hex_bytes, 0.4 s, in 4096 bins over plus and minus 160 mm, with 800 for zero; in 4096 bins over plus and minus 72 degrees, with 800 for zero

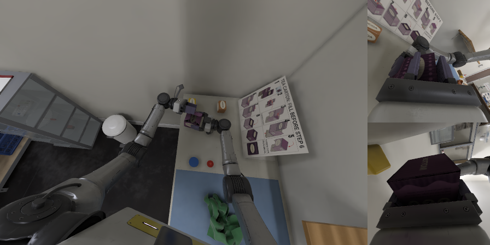R 70 688 319, -94 12 31, -31 0 -95, 85. L 54 592 341, 95 -1 -31, -26 -59 -76, 36. Head 20 66. Camera 779, 0 92 40, 100 0 0

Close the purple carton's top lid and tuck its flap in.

80080080080080080020072E8598038017F69A79DD800800
